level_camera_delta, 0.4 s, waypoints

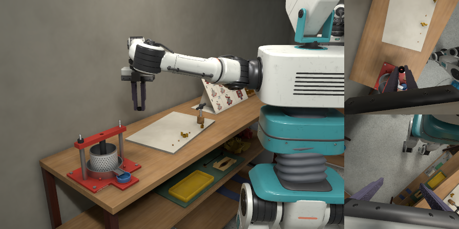R 672 294 1263, 0 100 0, -100 0 6, 128. L -136 415 1177, 1 100 0, 99 -1 -15, 21. Base. Camera 645, 0 36 93, 100 0 0

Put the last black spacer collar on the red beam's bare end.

R500500500 L435469437500478501479 B500500500
